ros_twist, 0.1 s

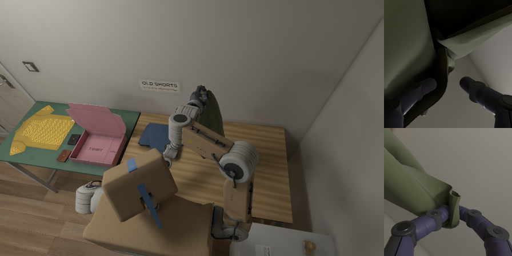R 478 -113 1500, 90 -13 -42, 44 37 82, 1, tips 0 -4 145, 0 14 147. L 463 -44 1305, 27 -49 83, 88 47 -1, 29, tips 0 23 146, 0 -23 146. Base. Camera -172 -202 2144, 58 14 -80, 18 -98 -5

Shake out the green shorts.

right_twist: {linear: {x: 0.000, y: 0.000, z: 0.000}, angular: {x: 0.00, y: 0.00, z: 0.00}}
right_gripper: {position: 0.000}
right_thumb: {thumb_x: 0.000, thumb_y: 0.000, thumb_z: 0.000}
right_index: {index_x: 0.000, index_y: 0.000, index_z: 0.000}
left_twist: {linear: {x: 0.012, y: -0.029, z: 0.034}, angular: {x: 0.00, y: 0.00, z: 0.00}}
left_gripper: {position: 0.028}
left_thumb: {thumb_x: 0.000, thumb_y: -0.013, thumb_z: -0.001}
left_index: {index_x: 0.000, index_y: 0.014, index_z: -0.001}
cmd_vel: {linear: {x: 0.000, y: 0.000}, angular: {z: 0.00}}
